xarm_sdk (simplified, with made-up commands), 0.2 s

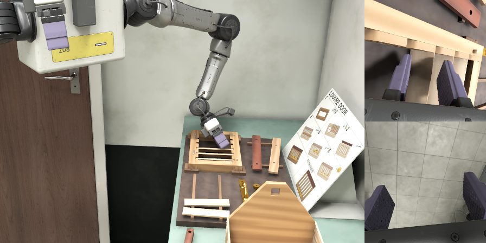R 502 -251 631, 13 6 -99, 93 -36 10, 94. L 212 504 63, 69 16 -70, 65 -56 51, 37. Base. Camera 1348 -591 840, -72 56 -40, 61 79 2
right.set_servo_cartesian([502.5, -250.7, 630.6, 174.1, -6.0, 69.3])
right.set_gripper_position(850)
left.set_servo_cartesian([211.6, 503.7, 63.1, 143.9, -29.4, 69.1])
left.set_gripper_position(339)
base.move(0.0, 0.0, 0.0)

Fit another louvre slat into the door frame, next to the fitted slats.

right.set_servo_cartesian([502.7, -250.7, 630.4, 174.1, -6.0, 69.3])
left.set_servo_cartesian([215.9, 499.1, 87.7, 152.7, -31.8, 64.6])
base.move(0.0, -0.1, 0.0)
